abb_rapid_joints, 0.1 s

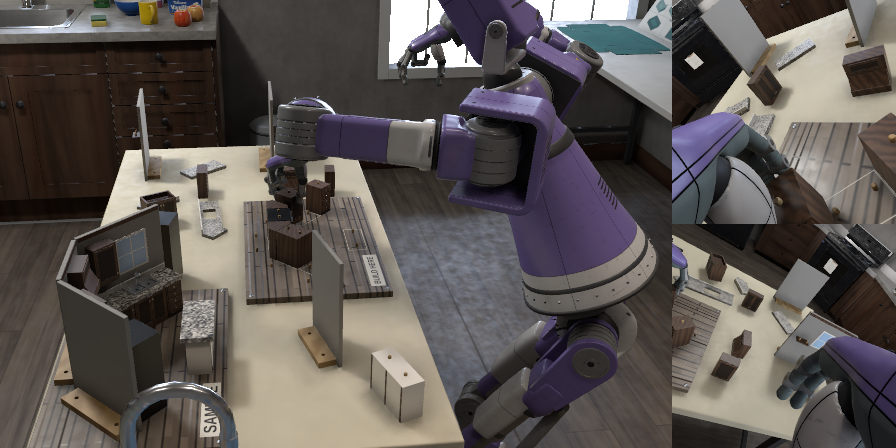R joints 138 108 -83 122 96 -82 5, 346 -426 287, 0 0 -100, 99 17 0, 63, tips 15 7 124, 23 86 125, 6 85 125, -10 40 66. L joints 117 13 -108 93 53 -59 79, 548 -75 88, 0 -1 -100, -96 29 0, 42, tips 15 -18 124, 24 -74 126, 6 -74 125, -10 -44 55. Torso joints 441. Base. Camera -148 1413 831, 33 -83 -44, -93 -37 1
T_ROB_R: MoveAbsJ [138.2,108.3,-83.1,121.9,96.2,-81.5,5.2], vmax, fine, tool0;
T_ROB_R: g_MoveTo 63.1;
T_ROB_R: Set_thumb [14.9,7.4,124.4];
T_ROB_R: Set_index [23.4,85.5,125.5];
T_ROB_R: Set_middle [6.5,85.5,125.3];
T_ROB_R: Set_ring [-10.1,40.5,65.8];
T_ROB_L: MoveAbsJ [117.2,13.0,-108.0,92.7,53.5,-59.1,78.8], vmax, fine, tool0;
T_ROB_L: g_MoveTo 41.5;
T_ROB_L: Set_thumb [15.3,-17.6,124.4];
T_ROB_L: Set_index [23.8,-74.0,125.6];
T_ROB_L: Set_middle [6.0,-74.3,125.4];
T_ROB_L: Set_ring [-9.9,-43.6,55.4];
Set_torso [440.8];
Set_base [0.0,0.0,0.0];

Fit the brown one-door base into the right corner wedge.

T_ROB_R: g_MoveTo 63.5;
T_ROB_R: Set_thumb [15.0,7.4,124.4];
T_ROB_R: Set_index [23.4,85.7,125.5];
T_ROB_R: Set_middle [6.4,85.6,125.3];
T_ROB_R: Set_ring [-10.2,40.9,65.6];
T_ROB_L: MoveAbsJ [117.2,13.5,-108.0,92.6,53.6,-58.8,78.3], vmax, fine, tool0;
T_ROB_L: g_MoveTo 26.8;
T_ROB_L: Set_thumb [17.1,-39.9,120.1];
T_ROB_L: Set_index [22.8,-63.1,123.5];
T_ROB_L: Set_middle [6.3,-63.2,122.4];
T_ROB_L: Set_ring [-9.9,-43.7,55.4];
